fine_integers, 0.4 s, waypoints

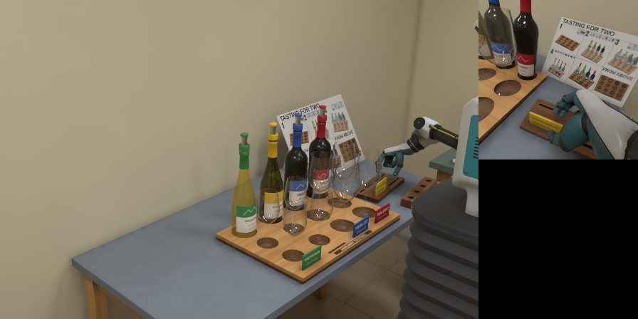R 518 -417 83, 0 41 -91, 99 11 5, 32, tips 15 23 124, 24 70 125, 6 70 125, -10 40 66, -22 39 59. Base. Camera -483 1399 989, 64 -66 -39, -72 -70 0
51820,-41724,8325,-18752,-21156,-4541,3175,1525,2350,12420,2366,7027,12516,639,7022,12504,-972,4042,6605,-2172,3928,5947,0,0,0

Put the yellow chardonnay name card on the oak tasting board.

51910,-41698,5900,-18761,-21159,-4550,3160,1576,2393,12384,2308,6998,12520,642,7018,12507,-972,4043,6612,-2157,3929,5955,-7,11,0
